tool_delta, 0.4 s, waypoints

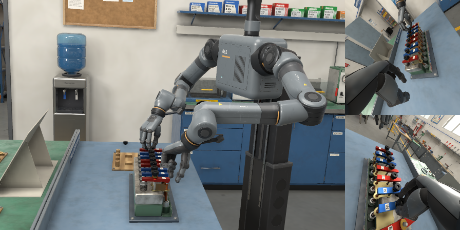R -63 543 1690, 0 100 0, -58 0 -82, 20, tips 16 29 124, 25 65 124, 6 64 124, -13 40 67. L 30 503 1263, -13 98 -11, 66 0 -75, 13, tips 16 -26 123, 25 -67 125, 6 -43 74, -13 -40 67. Base. Camera 719, 1 23 97, 100 -5 0

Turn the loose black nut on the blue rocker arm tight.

R500500501500500519481t503528489i499485495m500487494r500500495 L500500500500500500501t500500500i500500500m500500500r500500500 B500500500
